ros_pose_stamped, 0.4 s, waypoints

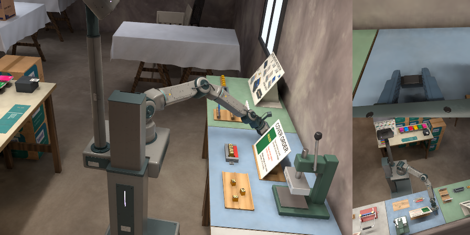R 475 -714 27, 16 -81 -57, -98 -20 0, 33. Base. Camera -1305 -346 1107, 86 11 -50, 16 -99 6
pose: {position: {x: 0.4750, y: -0.7139, z: 0.0265}, orientation: {x: 0.686, y: -0.560, z: 0.360, w: 0.295}}
gripper: {position: 0.0327}
base: {forward: 0.0000, left: 0.0000, turn_left: 0.000}

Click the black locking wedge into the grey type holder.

pose: {position: {x: 0.4755, y: -0.6804, z: 0.0690}, orientation: {x: 0.673, y: -0.574, z: 0.354, w: 0.303}}
gripper: {position: 0.0222}
base: {forward: 0.0001, left: 0.0000, turn_left: 0.000}
